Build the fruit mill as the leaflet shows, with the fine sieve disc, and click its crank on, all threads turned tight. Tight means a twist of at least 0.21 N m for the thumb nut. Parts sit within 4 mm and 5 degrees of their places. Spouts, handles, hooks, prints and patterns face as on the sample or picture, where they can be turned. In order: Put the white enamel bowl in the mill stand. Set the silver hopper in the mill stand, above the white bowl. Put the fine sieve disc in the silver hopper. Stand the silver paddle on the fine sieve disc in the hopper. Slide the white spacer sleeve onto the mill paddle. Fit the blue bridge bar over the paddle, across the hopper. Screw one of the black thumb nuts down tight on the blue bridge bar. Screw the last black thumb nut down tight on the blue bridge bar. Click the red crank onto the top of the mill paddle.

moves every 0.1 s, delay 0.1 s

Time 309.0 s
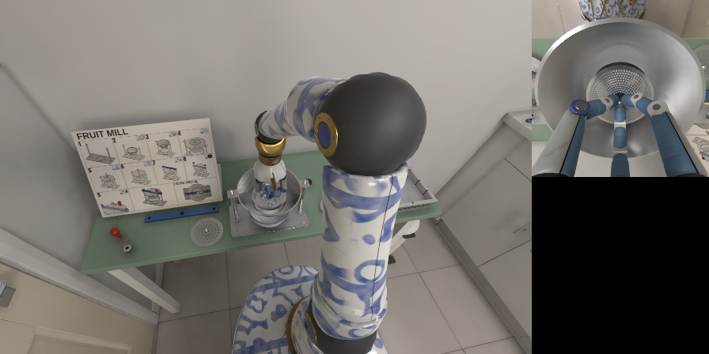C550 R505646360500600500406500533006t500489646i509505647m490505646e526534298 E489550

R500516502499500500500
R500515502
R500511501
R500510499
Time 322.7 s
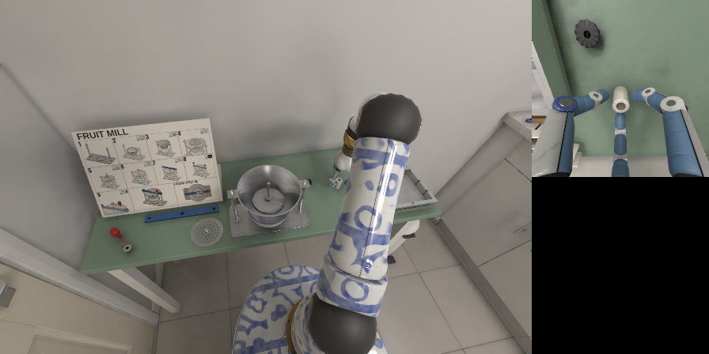C550 R572671393500600500405500533038t500473646i523513647m477514647e552559332 E489550

hold
Rt500505500i495497500m505497500
Rt500505500i495497500m505497500
Rt500505500i495497500m505497500
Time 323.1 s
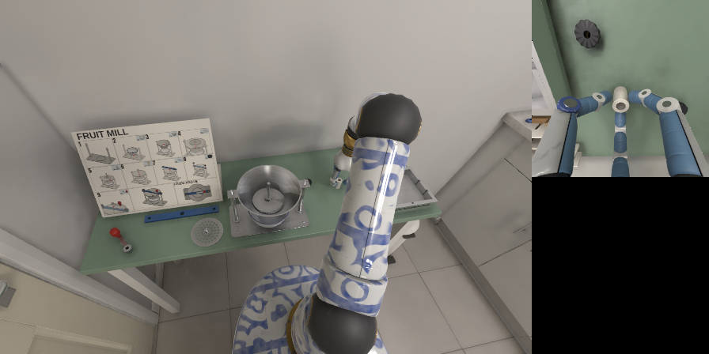C550 R572671393500600500405500533027t500478646i519510647m482511647e552559332 E489550

Rt500505500i495497499m505497499
Rt500501500i498499499m502499499
Rt500506497i491495495m509495495
Rt500512493i483490490m517490490
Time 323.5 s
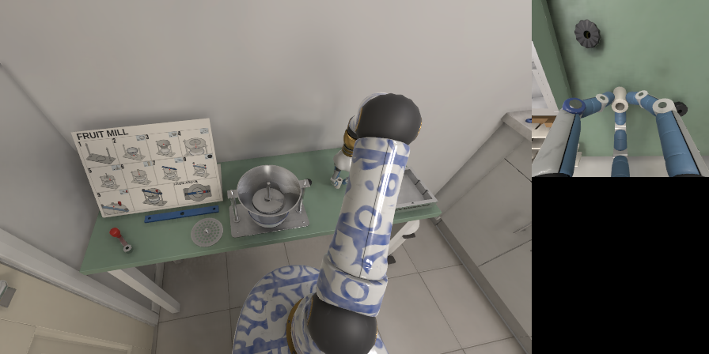C550 R572671393500600500405500533020t500482647i515509647m485509647e552559332 E489550

Rt500516491i479488487m520488487
Ri480489488
Ri481489488
Rt500515493
